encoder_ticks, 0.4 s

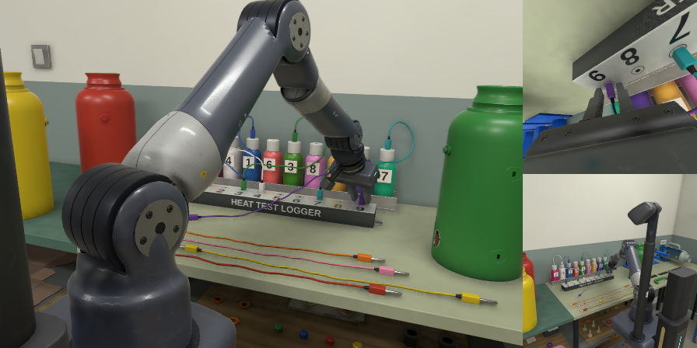R joints 19 56 64 -1 24 1, 718 -221 65, 56 -19 -80, 33 94 0, 26. Torso joints 432. Base. Camera -308 -289 375, 92 31 -25, 32 -95 2
2259,2681,2776,2041,2320,2061,26,432,0,0,2048

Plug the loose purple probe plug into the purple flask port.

2258,2653,2808,2040,2321,2063,36,432,0,0,2048
